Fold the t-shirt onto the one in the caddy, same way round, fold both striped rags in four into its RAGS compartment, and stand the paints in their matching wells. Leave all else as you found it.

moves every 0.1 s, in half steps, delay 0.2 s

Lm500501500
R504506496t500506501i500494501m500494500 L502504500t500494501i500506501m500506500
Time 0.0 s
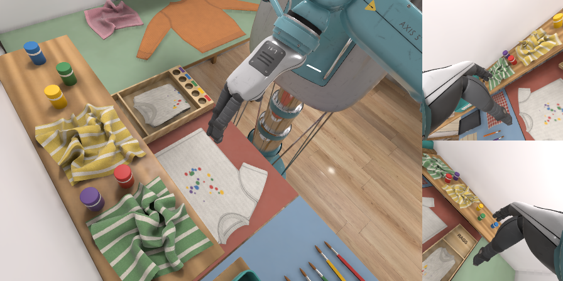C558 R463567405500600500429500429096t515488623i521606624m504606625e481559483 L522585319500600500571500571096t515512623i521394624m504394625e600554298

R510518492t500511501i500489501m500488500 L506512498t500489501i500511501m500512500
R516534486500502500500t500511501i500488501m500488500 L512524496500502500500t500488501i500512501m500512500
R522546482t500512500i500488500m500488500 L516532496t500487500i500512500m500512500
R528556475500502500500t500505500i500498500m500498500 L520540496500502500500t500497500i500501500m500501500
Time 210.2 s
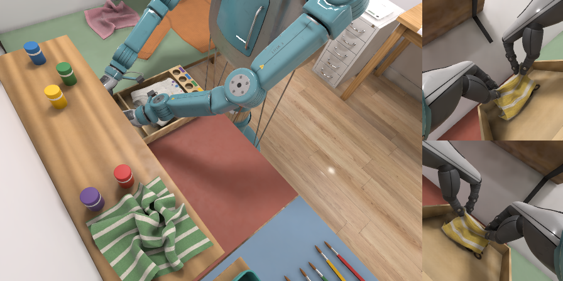C558 R424694393483588456440455433000t514539625i522552626m504556624e480631486 L437694376451587499582546533000t515460624i521446627m505444624e539624370

R510514510500498498500 L514516510
R512514510502498498500 L512512510500498500500
R512514510502498500500 L514512510500498500500
R514514512500498500500 L514514512500498500500
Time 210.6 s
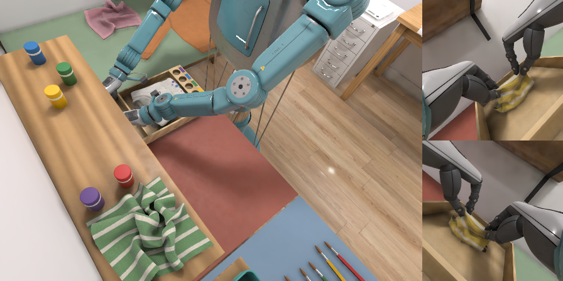C558 R427697395484588455441455433000t514539625i522552626m504556624e482633487 L440697378453588499582545535000t515460624i521446627m505444624e541626371

R514512512500498498500 L514512510500498498500
R512510512 L514512512
R512510510 L514512512
R514512512502500500500 L516510512
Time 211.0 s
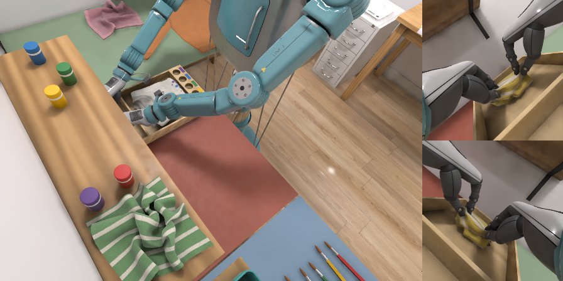C558 R430700397486589456442456431000t514539625i522552626m504556624e483634489 L443700380453588498582544536000t515460624i521446627m505444624e543628372

R514510510 L514508510502500498500
R514508510 L512508508
R512506508 L510508508
R506504506 L508506506
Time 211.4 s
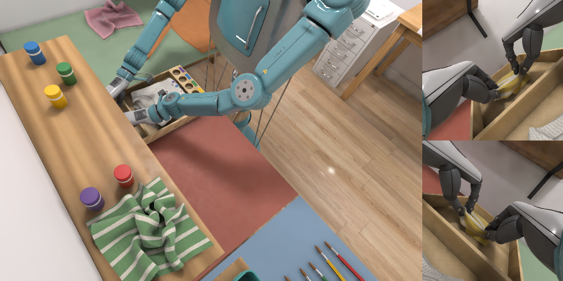C558 R433702400486589457442457431000t514539625i522552626m504556624e485636492 L446702383454589498582543537000t515460624i521446627m505444624e545629372

R504504504502500498500
hold
R498500500500500500500 L500500500
hold
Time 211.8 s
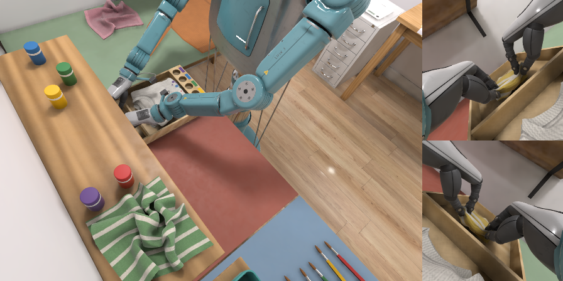C558 R435703401486589457442458431000t514539625i522552626m504556624e487637493 L447703384454589499582543537000t515460624i521446627m505444624e546630372

R500500500
R500498500 L500498500
R500494500 L498494498
R498490498 L498490496
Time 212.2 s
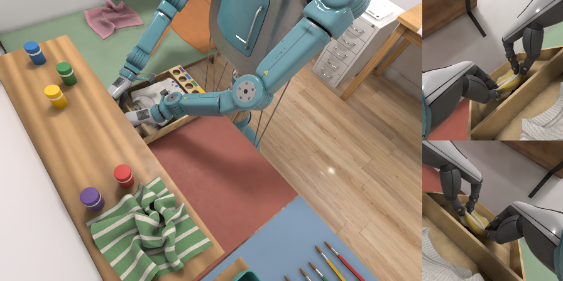C558 R435703401486589457442458431000t514539625i522552626m504556624e486637493 L447703384454589499582543537000t515460624i521446627m505444624e546630372

R496484496 L496482496
R492478496498500502500 L494478496
R490474494 L492474494498500502500
R490472492 L492472492
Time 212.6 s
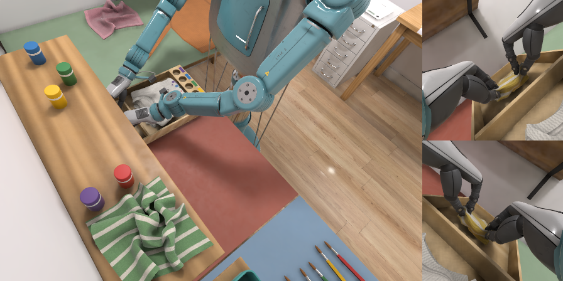C558 R434700400486589457442458431000t514539625i522552626m504556624e486636494 L447700383454589499582543537000t515460624i521446627m505444624e546630370

R490470492498498500500 L490470492
R490470492498498502500 L490472490500500502500
R490472492498500502500 L490472492
R488472492 L490472492e494486482
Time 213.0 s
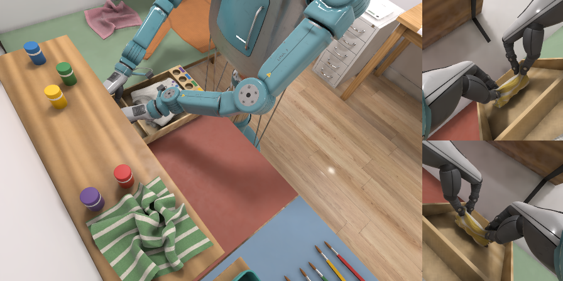C558 R432694399486588456443456431000t514539625i522552626m504556624e483635496 L445694382453588498582544537000t515460624i521446627m505444624e546628367

R486472492498500502500 L488472490500500502500e492484484
R488472492 L488472490498500502500e494486486
R488474490498500502500 L488472490498500502500
R486472490496500502500e482486500 L488474490498500502500
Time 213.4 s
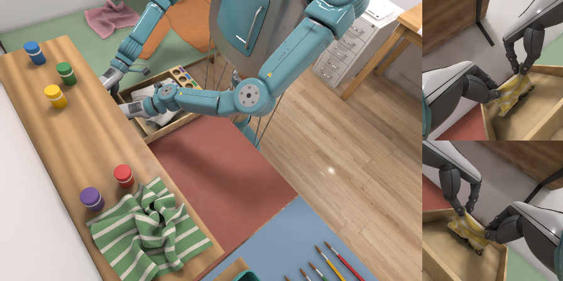C558 R429688397484588455443454432000t514539625i522552626m504556624e480633496 L442688380452588498581545537000t515460624i521446627m505444624e545625363

R486474490 L486474488498500504500
R486474490498500502500 L486474488
R486474488498500502500 L486474488500500502500
R486474488 L486474488500500502500
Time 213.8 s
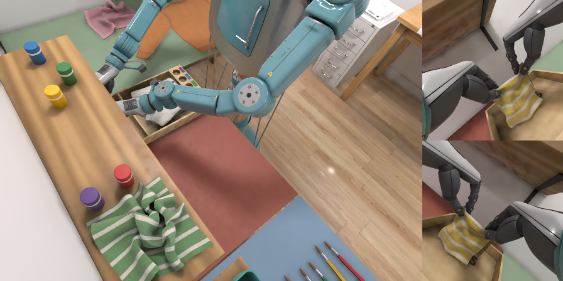C558 R426682395483587453444453432000t514539625i522552626m504556624e477630496 L439682378450587496580548536000t515460624i521446627m505444624e544623361

R486478490498500502500 L486476488
R486480492 L488480490498500502500
R490484492 L490484492
R494488494498500500500 L492488494500500502500
